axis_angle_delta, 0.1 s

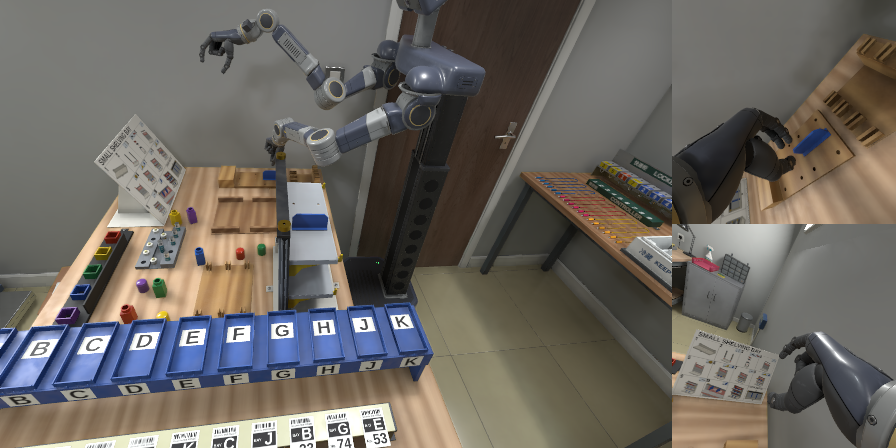R 725 -80 1319, 40 8 -91, 90 -22 38, 36, tips 15 11 124, 23 82 126, 6 40 64, -10 40 66, -22 40 59. L 532 -150 921, 30 0 -95, -2 100 -1, 18, tips 15 -30 124, 24 -64 125, 6 -63 125, -10 -40 66, -22 -39 59. Base. Camera 465 1178 1610, -15 -78 -61, -99 11 10

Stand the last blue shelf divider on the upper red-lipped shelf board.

right position: 0.0 0.0 0.0; gripper: 3.5; thumb: 0.0 0.0 0.0; index: 0.0 0.0 0.0; middle: 0.0 -0.1 0.0; ring: 0.0 0.0 -0.1; little: 0.1 0.0 -0.1
left position: 0.6 -2.6 -2.3; rotation: 0.20 -0.64 0.75 0.7; thumb: 0.0 0.0 0.0; index: 0.0 0.0 0.0; middle: 0.0 0.0 0.0; ring: 0.0 0.0 0.0; little: 0.0 0.0 0.0
base: 0.0 0.0 0.0
